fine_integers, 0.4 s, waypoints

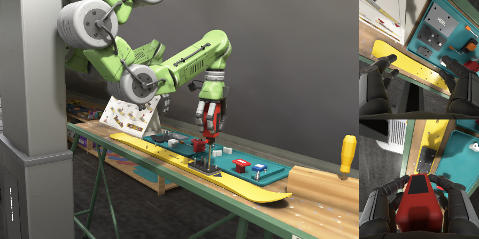R 356 -201 1026, 0 0 -100, 96 27 0, 35, tips 18 -26 146, 18 25 145, -18 27 146, -18 -23 145. L 468 252 1010, 0 0 -100, 49 -87 0, 94, tips 18 55 147, 18 -55 147, -18 -55 147, -18 55 147. Base. Camera -359 -856 1249, 65 73 -20, 75 -66 4
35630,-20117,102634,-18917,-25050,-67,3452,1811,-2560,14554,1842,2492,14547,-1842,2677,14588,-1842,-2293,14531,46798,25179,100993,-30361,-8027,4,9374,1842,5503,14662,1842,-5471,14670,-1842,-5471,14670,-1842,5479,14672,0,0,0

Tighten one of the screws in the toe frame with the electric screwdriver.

35712,-20201,103192,-18121,-25597,-28,1946,1878,987,12788,1942,-2191,11751,-1742,-2315,11589,-1742,2178,11957,46905,25124,100951,-30349,-8024,16,9421,1842,5503,14620,1842,-5536,14673,-1842,-5536,14673,-1842,5515,14668,13,19,1
